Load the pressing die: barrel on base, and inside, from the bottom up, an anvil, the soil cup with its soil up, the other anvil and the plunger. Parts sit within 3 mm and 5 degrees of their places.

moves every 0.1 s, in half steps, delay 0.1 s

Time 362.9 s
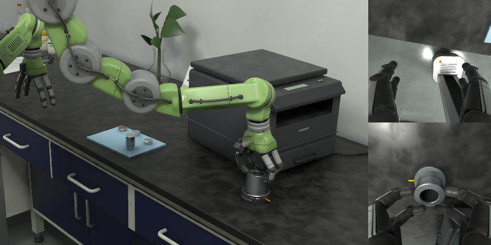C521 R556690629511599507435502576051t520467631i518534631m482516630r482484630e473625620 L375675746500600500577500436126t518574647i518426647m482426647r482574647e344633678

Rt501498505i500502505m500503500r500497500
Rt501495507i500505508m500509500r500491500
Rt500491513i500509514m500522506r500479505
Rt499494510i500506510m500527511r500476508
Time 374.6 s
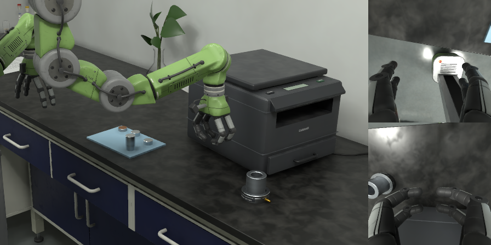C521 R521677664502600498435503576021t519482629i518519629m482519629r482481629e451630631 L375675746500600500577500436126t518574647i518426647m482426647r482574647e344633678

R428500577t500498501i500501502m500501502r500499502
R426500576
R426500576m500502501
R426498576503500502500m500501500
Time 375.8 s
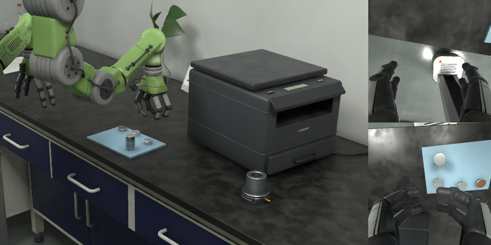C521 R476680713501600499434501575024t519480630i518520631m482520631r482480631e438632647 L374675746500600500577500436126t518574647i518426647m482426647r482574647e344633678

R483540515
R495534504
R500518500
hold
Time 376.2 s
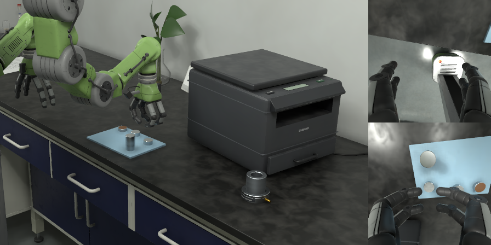C521 R474687715501600500434501575024t519480630i518520631m482520631r482480631e437634648 L374675746500600500577500436126t518574647i518426647m482426647r482574647e344633678

R499500497502500501500
hold
R499498497
hold
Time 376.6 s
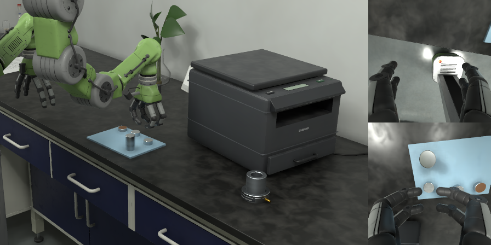C521 R474687715500600500434500575024t519480630i518520631m482520631r482480631e437634648 L374675746500600500577500436126t518574647i518426647m482426647r482574647e344633678

hold
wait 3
R500500496
hold
hold
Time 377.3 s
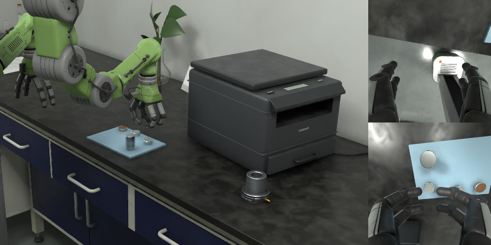C521 R474687715500600500434500575024t519480630i518520631m482520631r482480631e437634647 L374675746500600500577500436126t518574647i518426647m482426647r482574647e344633678

hold
R501514498
R502530497
R502542497
R502548497
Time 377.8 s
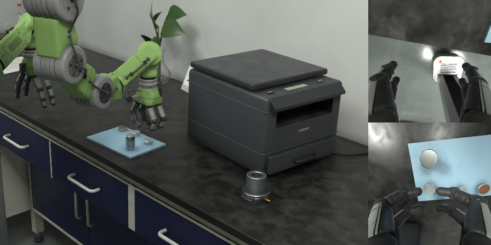C521 R474692715500600500434500575024t519480630i518520631m482520631r482480631e437636647 L374675746500600500577500436126t518574647i518426647m482426647r482574647e344633678

R501542498
R499532497
R499522497
R501514498
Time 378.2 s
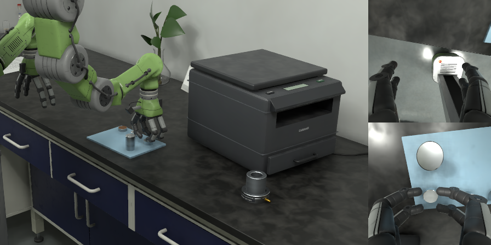C521 R474701715500600500434500575024t519480630i518520631m482520631r482480631e437637647 L374675746500600500577500436126t518574647i518426647m482426647r482574647e344633678

R498508499
hold
hold
Rt500503500i500497500m500497500r500503500
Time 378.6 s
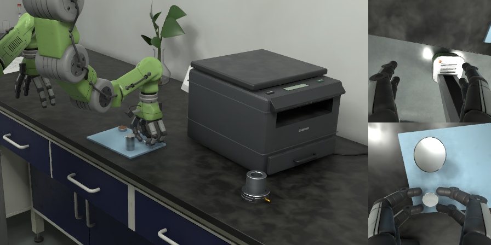C521 R474702715500600500434500575024t519480630i518520631m482520631r482480631e437637647 L374675746500600500577500436126t518574647i518426647m482426647r482574647e344633678

Rt500505500i500495500m500495500r500505500
Rt500505500i500495500r500505500
Rt500504500i500495500m500495500r500505500
Ri500495500m500495500r500505500
Rt500503500m500501500
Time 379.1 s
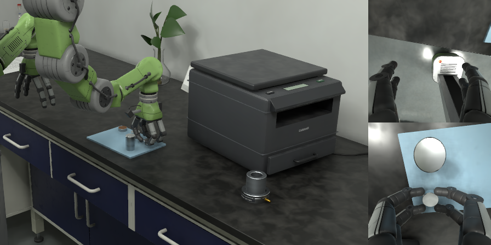C521 R474702715500600500434500575013t519485631i518514631m482515631r482486631e437637647 L374675746500600500577500436126t518574647i518426647m482426647r482574647e344633678

Rt500503500m500502500r500501500
Rt500499500i500498499m500497499r500502499
Rt500500499i500494497m500493498r500505497
Rt500502497i500491495m500490495r500509495
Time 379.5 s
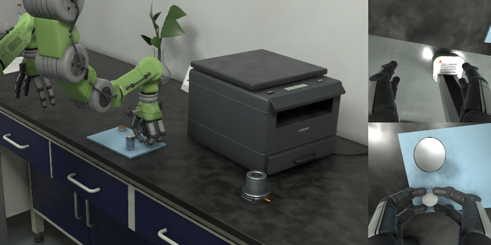C521 R474702715500600500434500575010t519487631i518513631m482514631r482487631e437637647 L374675746500600500577500436126t518574647i518426647m482426647r482574647e344633678

Ri500491495
Rt500504498i500491495m500491496r500511495
Rm500491496
hold
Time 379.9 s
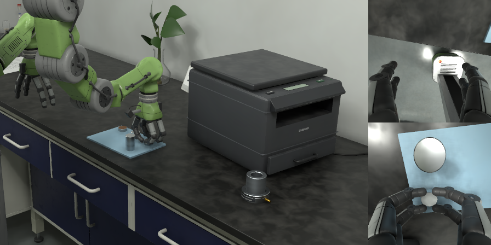C521 R474702715500600500434500575008t519488629i518512631m482512630r482487631e437637647 L374675746500600500577500436126t518574647i518426647m482426647r482574647e344633678

Ri500490495
R501496498
R501480498
R499460497
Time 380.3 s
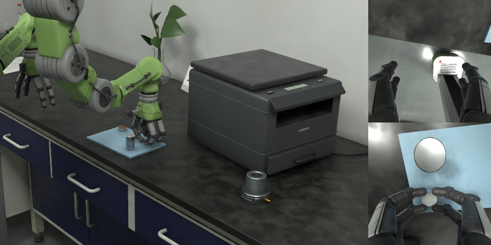C521 R475702715500600500434500575008t519488629i518512631m482511631r482487632e437637647 L374675746500600500577500436126t518574647i518426647m482426647r482574647e344633678

R500436496
R506420490
R526424469i500491495
R546440446
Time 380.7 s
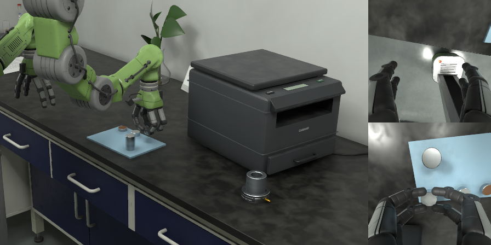C521 R476687713500600501434500575008t519488630i518512631m482511630r482487632e438634645 L374675746500600500577500436126t518574647i518426647m482426647r482574647e344633678

R564464429
R572488420r500510495
R574498417t499503499i500492496m500493497
R574498417
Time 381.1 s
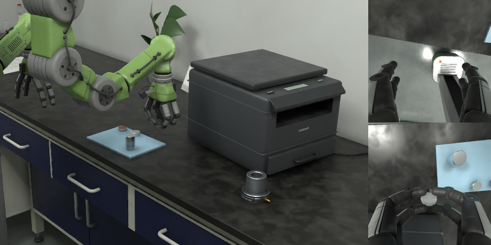C521 R490681698500600501434499575008t519488630i518512631m482511630r482487632e441634639 L374675746500600500577500436126t518574647i518426647m482426647r482574647e344633678

R574500417
R574498417
R574498417r500509495
R573498418i500493496m500494497
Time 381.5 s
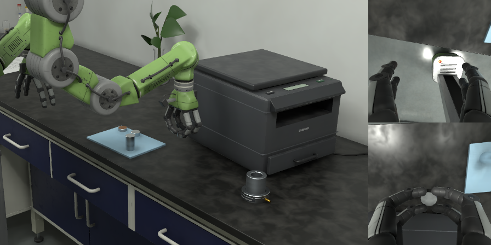C521 R506681679499600501434499575008t519488630i518511632m482511631r482487632e446633634 L374675746500600500577500436126t518574647i518426647m482426647r482574647e344633678

R573500418r500508495
R571500417
R571498417t500502499i500494497m500495497r500508496
R573496418
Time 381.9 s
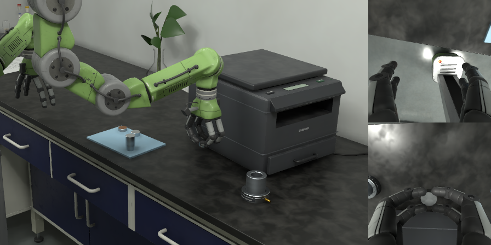C521 R522682661499600501434499575008t519488630i518511632m482511631r482487632e454631630 L375675746500600500577500436126t518574647i518426647m482426647r482574647e344633678

R573496418
R571498417
R570498419
R569496421
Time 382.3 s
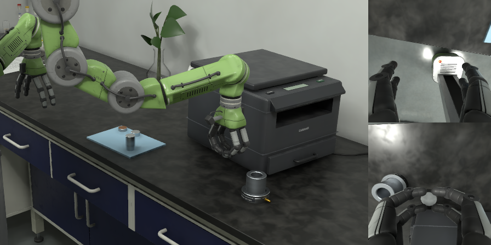C521 R538682643499600501434499575008t519488630i518512632m482511631r482487632e466627625 L375675746500600500577500436126t518574647i518426647m482426647r482574647e344633678

R562496428r500507496
R553498439
R536504459
R518508478
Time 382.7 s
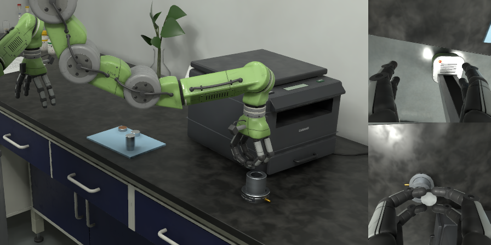C521 R551682628499600501434499575008t519488630i518512632m482511631r482487632e476622621 L375675746500600500577500436126t518574647i518426647m482426647r482574647e344633678

R505506492
hold
R497496501499500497500
hold
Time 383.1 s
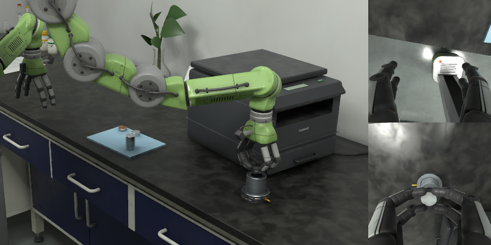C521 R553683627500600500434500575008t519488630i518512632m482511631r482487632e476622620 L375675746500600500577500436126t518574647i518426647m482426647r482574647e344633678

hold
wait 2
R496498502
hold
R496496502
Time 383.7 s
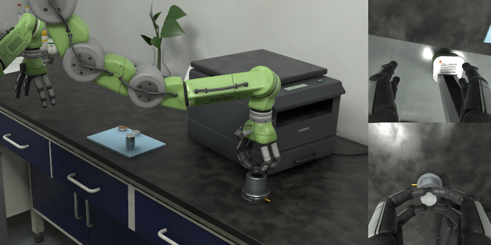C521 R553684627500600500434500575008t519488630i518512632m482511631r482487632e476622620 L375675746500600500577500436126t518574647i518426647m482426647r482574647e344633678

hold
hold
hold
R498506499
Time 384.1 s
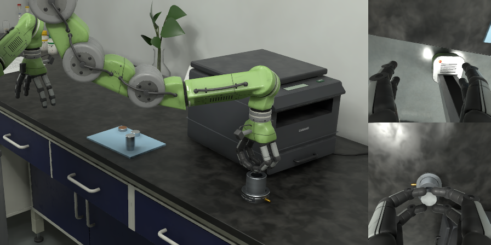C521 R553683627500600500434500575008t519488630i518512632m482511631r482487632e476622620 L375675746500600500577500436126t518574647i518426647m482426647r482574647e344633678

R498512499
R497514501
R498512499
R498510499
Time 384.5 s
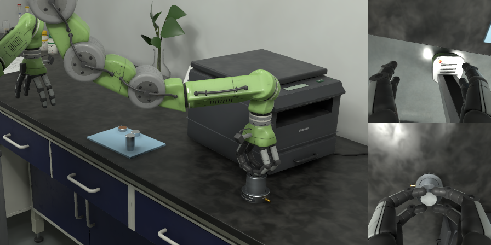C521 R553687627500600500434500575008t519488630i518512632m482511631r482487632e476622620 L375675746500600500577500436126t518574647i518426647m482426647r482574647e344633678

R496510500
hold
hold
R497500498
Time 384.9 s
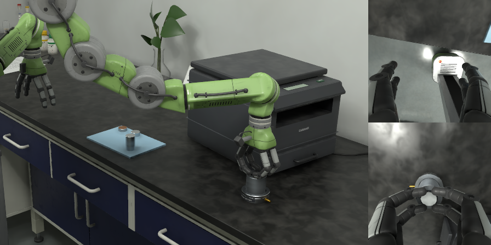C521 R553688627500600500434500575008t519488630i518512632m482511631r482487632e476623621 L375675746500600500577500436126t518574647i518426647m482426647r482574647e344633678

Rt499500500i500497498m500498499r500504497
Rt500496500i500503498m500504499r500499498
Rt500494501i500507499m500507500r500495499
Rt500494501i500508499m500508500r500494499
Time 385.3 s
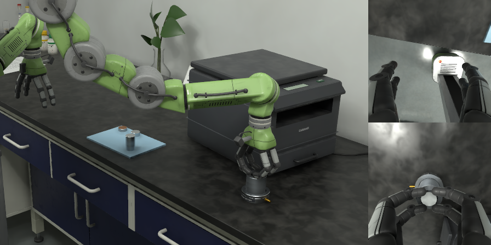C521 R553688627500600500434500575013t519484630i518514630m482514630r482486631e476623620 L375675746500600500577500436126t518574647i518426647m482426647r482574647e344633678

Rr500494499
Ri500502500r500497500
Rt499498500m500501500
R499498502
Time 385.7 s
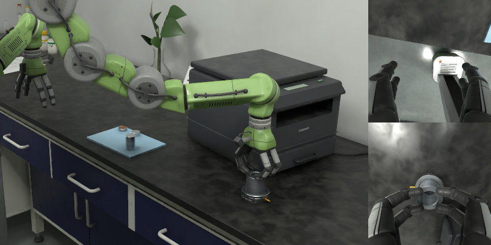C521 R553688627500600500434500575022t519481631i518519630m482519630r482480630e476623620 L375675746500600500577500436126t518574647i518426647m482426647r482574647e344633678

hold
Rt500501500
hold
hold
R493480503t500499500i500501500m500501500
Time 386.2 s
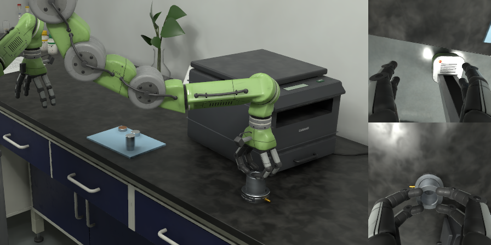C521 R553688627500600500434500575021t518481631i518519630m482519630r482480631e476623620 L375675746500600500577500436126t518574647i518426647m482426647r482574647e344633678

R485464512500502500500
R470470533500508500500
R451484552500514500500
R437492566500518500500
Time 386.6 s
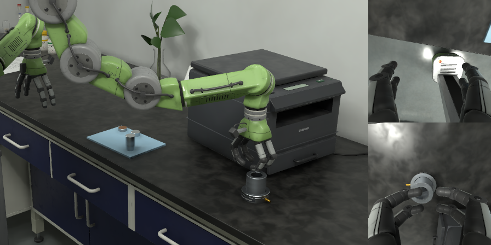C521 R547683634501600500439500579023t518480631i518520630m482520631r482480631e470625623 L375675746500600500577500436126t518574647i518426647m482426647r482574647e344633678

R428496577501520503500e449516525 Le500502500
R425498581501522503500
R427500582500522500500
R424502582502520501500
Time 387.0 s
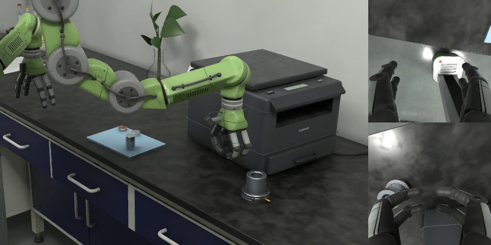C521 R532683651501600500452501588023t518480631i518520630m482520631r482480631e458630628 L375675746500600500577500436126t518574647i518426647m482426647r482574647e344633678

R425498581501520503500
R425498581501520503500
R427500582502520501500
R427500582502522501500
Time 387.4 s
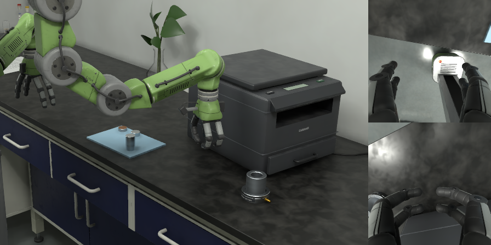C521 R516683669501600500466500594023t518480631i518520630m482520631r482480631e449633632 L375675746500600500577500436126t518574647i518426647m482426647r482574647e344633678

R425500581502522501500
R425498581502520501500
R425498581501520503500
R427498582502520501500
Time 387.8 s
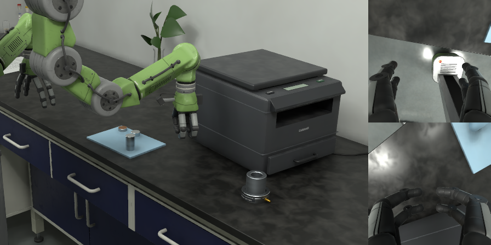C521 R500683688500600500482501598023t518480631i518520630m482520631r482480631e444635637 L374675746500600500577500436126t518574647i518426647m482426647r482574647e344633678

R427500582502520501500
R427498579502520501500
R427498579502520501500
R428498580502520501500
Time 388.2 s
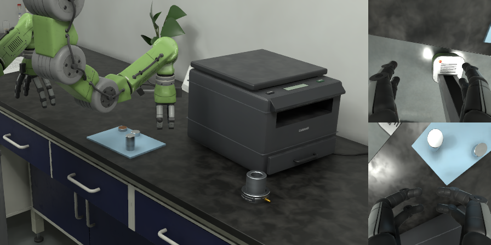C521 R484683706500600500498500600023t518480631i518520630m482520631r482480631e440635644 L374675746500600500577500436126t518574647i518426647m482426647r482574647e344633678

R428498580502520501500
R427498579502522501500
R429498578502522501500
R429498578502514501500
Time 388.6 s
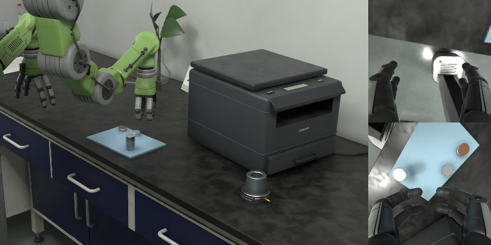C521 R468683724500600499514501599024t518480631i518520630m482520631r482480631e438633655 L374675746500600500577500436126t518574647i518426647m482426647r482574647e344633678

R429500578
R434506572
R443516564
R460536545
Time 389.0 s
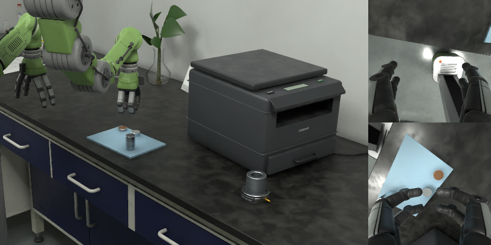C521 R454685740500600499516501599024t518480631i518520630m482520631r482480631e434628666 L374675746500600500577500436126t518574647i518426647m482426647r482574647e344633678

R476552527
R491550511
R499538502
R502520497
